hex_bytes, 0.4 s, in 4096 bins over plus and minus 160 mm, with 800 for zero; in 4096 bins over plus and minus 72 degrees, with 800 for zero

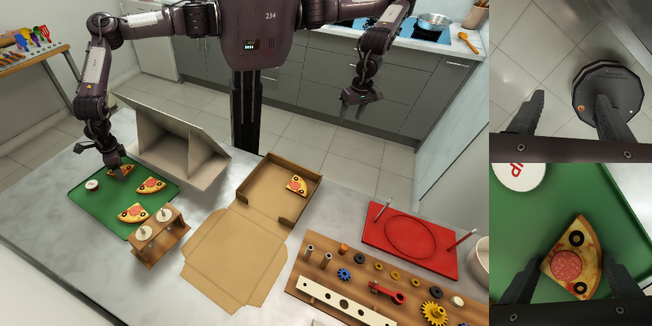R -466 731 637, 0 100 0, -40 0 92, 70. L 410 598 801, 0 100 0, -98 0 -20, 60. Base. Camera 750, 0 73 68, 100 0 0

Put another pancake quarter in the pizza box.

73E7354DD80080080061B800800800800800800755800800800
